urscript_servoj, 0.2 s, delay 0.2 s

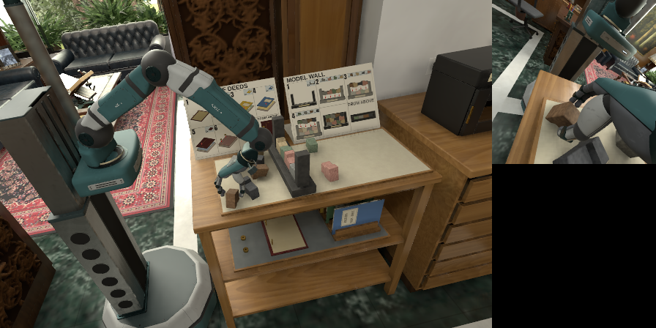R joints 20 50 88 79 -169, 458 -165 56, -5 -10 -99, -88 47 0, 53, tips 15 13 124, 24 80 125, 7 82 125. Torso joints 650. Base. Camera 411 -934 733, 12 80 -59, 97 -22 -11
servoj([0.3435, 0.8742, 1.5418, 1.3765, -2.9521])
rq_move(114)
set_thumb([0.015, 0.013, 0.124])
set_index([0.024, 0.080, 0.125])
set_middle([0.007, 0.082, 0.125])
set_torso([0.650])
set_base([0.000, 0.000, 0.0000])

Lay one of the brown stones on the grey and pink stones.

servoj([0.3448, 0.8816, 1.5428, 1.3660, -2.9536])
rq_move(150)
set_thumb([0.015, 0.019, 0.124])
set_index([0.024, 0.073, 0.125])
set_middle([0.007, 0.073, 0.125])
